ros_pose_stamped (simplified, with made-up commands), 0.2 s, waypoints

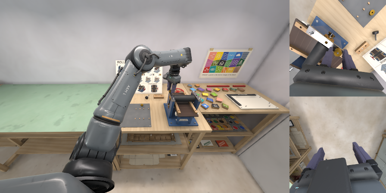R 420 -330 260, 0 0 -100, 0 -100 0, 94. L 439 680 202, 0 0 -100, -38 93 0, 32. Base. Head 83 36. Camera 171 87 602, 10 80 -59, 99 -12 0
right_pose: {position: {x: 0.4202, y: -0.3303, z: 0.2600}, orientation: {x: 1.000, y: 0.000, z: 0.000, w: 0.000}}
right_gripper: {position: 0.0940}
left_pose: {position: {x: 0.4390, y: 0.6796, z: 0.2022}, orientation: {x: 0.194, y: -0.981, z: 0.001, w: 0.000}}
left_gripper: {position: 0.0323}
base: {forward: 0.0000, left: 0.0000, turn_left: 0.000}
head: {pan: 1.449, tilt: 0.636}

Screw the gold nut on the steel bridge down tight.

right_pose: {position: {x: 0.4202, y: -0.3303, z: 0.2598}, orientation: {x: 1.000, y: 0.000, z: 0.000, w: 0.000}}
left_pose: {position: {x: 0.4388, y: 0.6793, z: 0.2021}, orientation: {x: 0.411, y: -0.912, z: 0.001, w: 0.000}}
left_gripper: {position: 0.0003}
head: {pan: 1.448, tilt: 0.637}
